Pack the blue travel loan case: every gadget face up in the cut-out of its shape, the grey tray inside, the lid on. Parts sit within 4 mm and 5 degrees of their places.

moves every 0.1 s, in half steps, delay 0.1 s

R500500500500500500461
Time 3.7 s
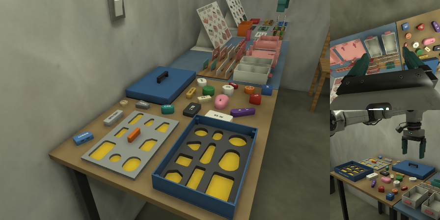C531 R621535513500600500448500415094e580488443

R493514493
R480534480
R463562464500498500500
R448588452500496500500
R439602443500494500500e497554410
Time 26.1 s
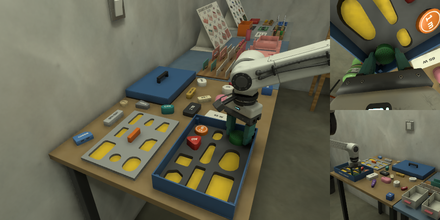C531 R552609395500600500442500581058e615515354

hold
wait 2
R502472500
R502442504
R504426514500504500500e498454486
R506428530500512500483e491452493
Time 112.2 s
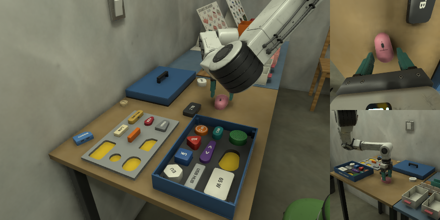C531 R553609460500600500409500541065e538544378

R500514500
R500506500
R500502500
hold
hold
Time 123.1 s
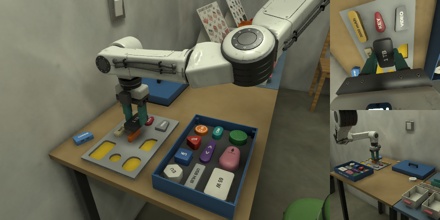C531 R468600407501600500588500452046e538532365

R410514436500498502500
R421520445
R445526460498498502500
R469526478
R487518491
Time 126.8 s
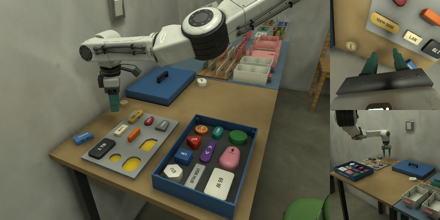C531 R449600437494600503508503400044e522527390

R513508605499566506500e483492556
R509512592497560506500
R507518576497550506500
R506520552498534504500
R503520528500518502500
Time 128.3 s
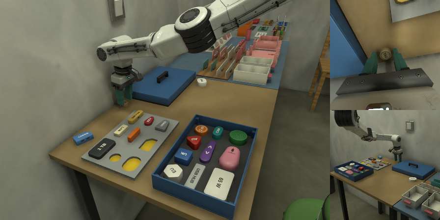C531 R452611463490599505451500413044e519529410

R500506500500498500500
R500502500
R500500500500500500500
R500500500
hold
hold
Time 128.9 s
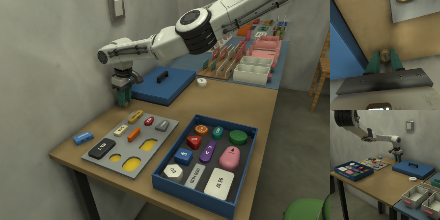C531 R451613463490599506451500413032e519530411

R500500500500500500490
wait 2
R501476492
R503454475
R505444439500502500500
R507450405e512486400
R508464380500504498500e521488393
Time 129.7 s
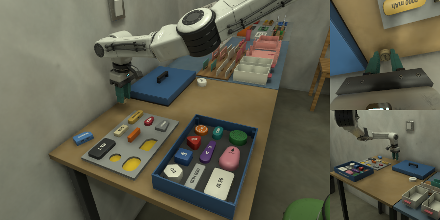C531 R452604454490599506451500413032e520529402

R511478372500506498500e530496400
R511490370500506500500e537502407
R509496370500506500500e542502416
R511500370500506498500e543502424
R511500372500506498500e542500433
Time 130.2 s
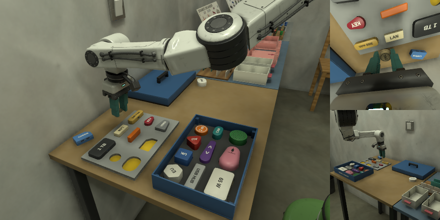C531 R455600420490599506446500416032e529528375

R509504370500504500500e543500438
R509508372500504500500e540498447
R510514382500506500500e535500458
R508520398
R506526431498502500500
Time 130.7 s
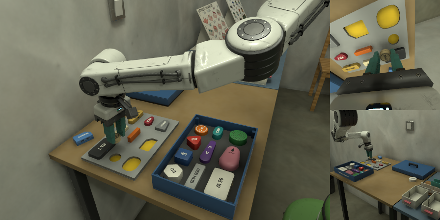C531 R458602387491599507442500418032e540528360

R503528461
R500518486
R500506496
hold
hold
R500506500
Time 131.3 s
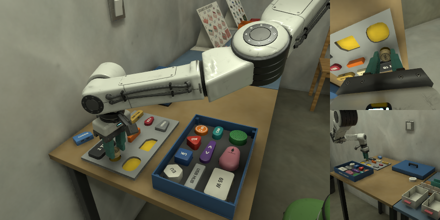C531 R458607380491599506442500419032e542530358

R500512500500502502500
R500516500
R500516500
R500514500
R500510500
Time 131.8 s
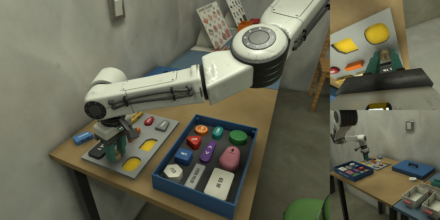C531 R458611380490599506441499419032e542531359

hold
hold
hold
R500500500500500500510
R500500500500500500506
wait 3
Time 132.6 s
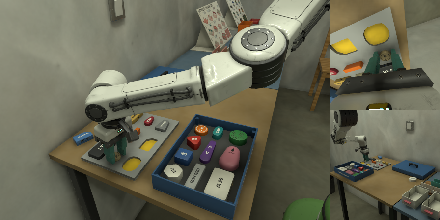C531 R458612380490599506441499419039e542532360

hold
hold
hold
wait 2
R502476502498500498500
R502452502495500495500
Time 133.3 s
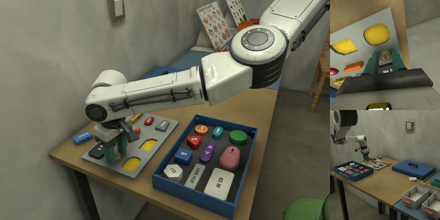C531 R458611380490599506441499419038e542532360

R500430502495500491500
R501426506495500489500e477452493
R505448509493500489500
R510476513493500491500
hold
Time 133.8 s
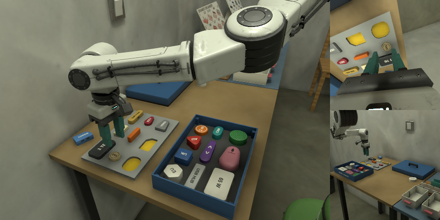C531 R459596381499600501441500419038e538523358

hold
hold
hold
B501501500
B505505500
B513512500
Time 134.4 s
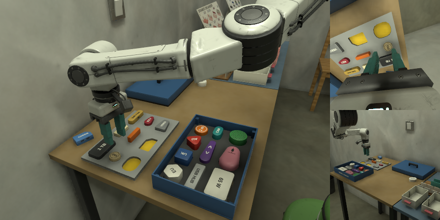C531 R459596382500600500441500419038e537522358

B521519500
B526524501
B529527501
B529526500
B525523500
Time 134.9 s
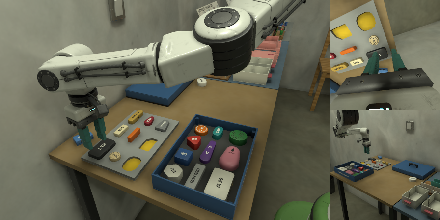C531 R444596377500600500441500419038e522522354

B518517500
B510509500
hold
hold
hold
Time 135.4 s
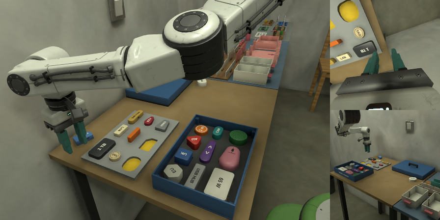C531 R433596374500600500441500419038e511522351

hold
hold
R498486514500502500534
R492472533500504500500
R484472564500508500500
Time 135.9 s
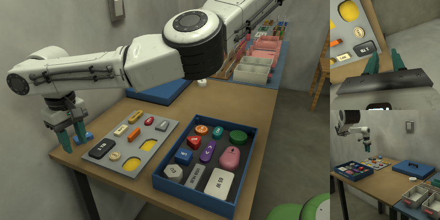C531 R433595375500600500441500419038e511522351

R479486593500514500500
R477506608500518500500
R476524604500518500500
R481548579500518500500
R488562552500516500500e480518553
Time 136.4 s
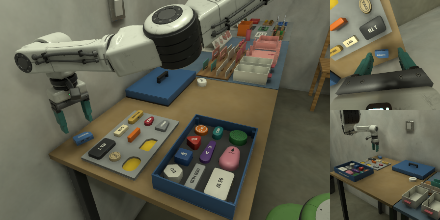C531 R427594398500600500431500428072e501521364

R495556525500512500500
R499538508500508502500
R500520500500504502500
hold
hold
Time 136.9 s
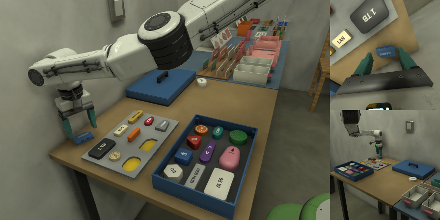C531 R426606405500600500424500435072e499526373

hold
R500514498
R500530498
R500534500
R500528500502502500480
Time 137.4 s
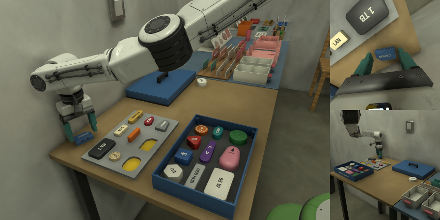C531 R425610405500600500424500435072e499527374

R500516498
R500508500500500500500
hold
hold
hold
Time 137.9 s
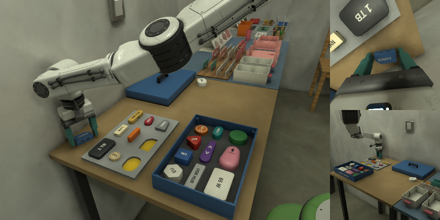C531 R425613405500600500424500435072e499529377

hold
hold
hold
hold
R512474499500498500500
R530452496500496500490
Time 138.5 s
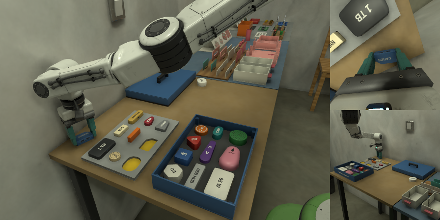C531 R425613405500600500424500435058e499529376

R561446487500492500500e539490419
R588454481500486498500e557498407
R612464477502480498500e573508403
R628478475502476498500e586518409
R634488472500474498500e595522418
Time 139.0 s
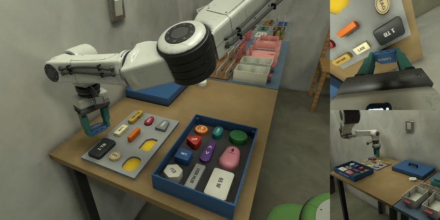C531 R443602402499600500431499428058e511528356

R636496472500474498500e600524430
R630508474500476498500e600526444
R618518478500476498500e596526458
R585528484502480496500
R545534491502486498500
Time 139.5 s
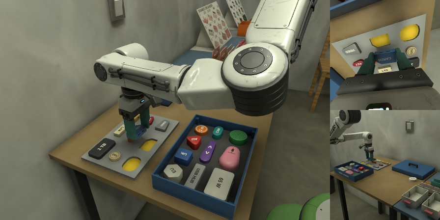C531 R477602395498600500449499414058e537535338

R518528498
hold
hold
hold
R498506498
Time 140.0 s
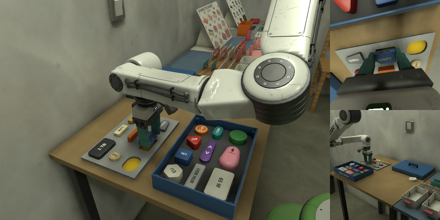C531 R483607394499600501454500411058e543538338

R498514496
R500518498
R500518500500498500500
R500516500
R500510500
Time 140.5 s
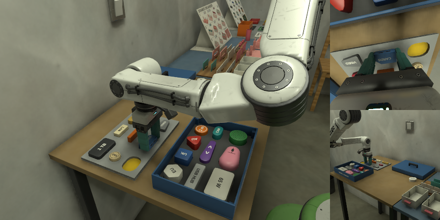C531 R483611394500600501455500411058e544539338

R500504500
hold
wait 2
R500500500500500500510
R500500500500500500506
hold
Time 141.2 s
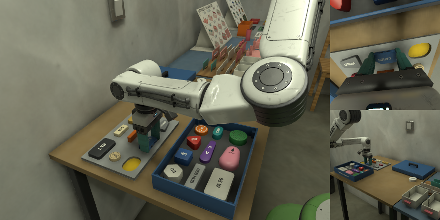C531 R483612394500600501455500411058e544540339

hold
hold
hold
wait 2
R502472500
R503446506
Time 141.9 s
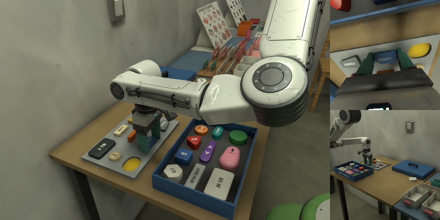C531 R483612394500600501455500411064e544540339

R514438531500504500500
R530450563500512500491
R547470591500520500500
R558490612500526500500e452514538
R561500622500532500500
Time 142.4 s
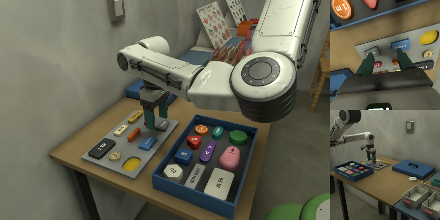C531 R490600409499600501446500416061e539538340

R561500624500536500500
R561498624500536500500
R563500623500536498500
R563500621500538500500
R561500622500538500500
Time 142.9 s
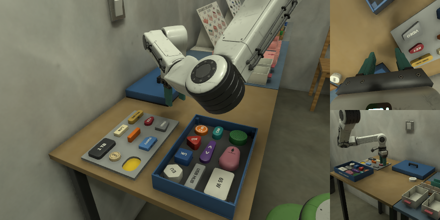C531 R506600442500600500421500438055e523545358

R561500624500536500500
R561500624500536500500
R561498624500536500500
R561500622502536500500e472506634
R561502622502536500500e480498635
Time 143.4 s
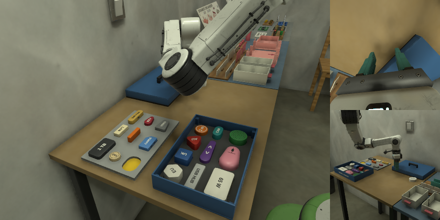C531 R522600475500600499405500468055e510551391

R561504622502536500500e492496636
R558510616502530500500e505494626
R550518601502522500500
R533524571502514502500
R517524542502508502500
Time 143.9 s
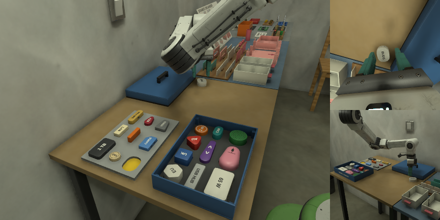C531 R538603505500600499400500495055e509550425

R506514519
R501506506
hold
hold
hold
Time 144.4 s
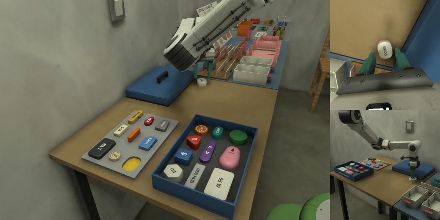C531 R539606509499600500400499497055e511550431

hold
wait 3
R498514498
R498530498
R500534498
R500526500500500500480
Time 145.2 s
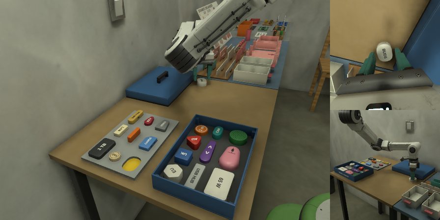C531 R539610508499600500400499497055e511551430

R500516500
R500508500
hold
hold
hold
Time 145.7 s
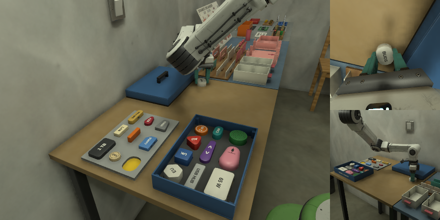C531 R538613508499600500400499497043e513553429

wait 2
R492478487500500500490
R482458468
R464454434500502500500e468484433
R450464401498504500500e466482399
R440476384498506500500e471482379
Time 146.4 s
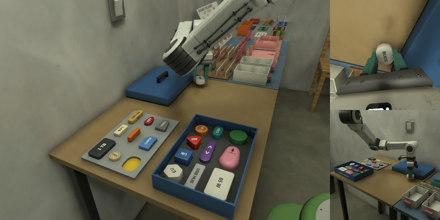C531 R535607501499600501400499498042e509551422

R439486378498510500500e480476369
R437494377498514498500e488468366
R437498377498516498500e496460368
R437500379498516500500e503454371
R437500379500516500500
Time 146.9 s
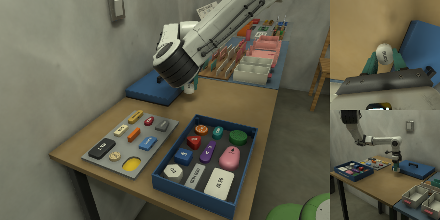C531 R518603469499600500400499508042e505544387

R437500379500516500500
R437498379498514500500
R437498379498514500500
R437500379500516500500
R437500379500516500500
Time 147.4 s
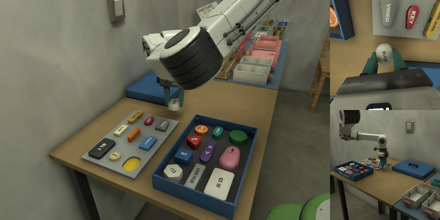C531 R502603436499600500402499522042e511529356

R437498381500516500500
R437500381500516500500
R437500379500516500500
R437500379500514500500
R439502380498514500500
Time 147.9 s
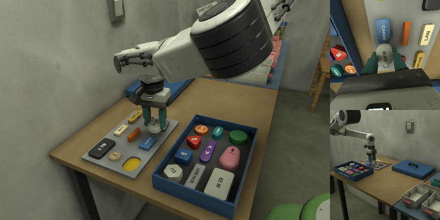C531 R485603404499600500407499536042e524515336

R442506388498512502500
R448510399500510502500e518490486
R463514428e509496493
R477516456500504500500
R490512481
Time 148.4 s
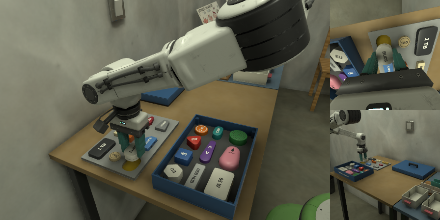C531 R471606376499600501411499545042e531511331

R497504494
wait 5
R500500502
hold
hold
R502498500
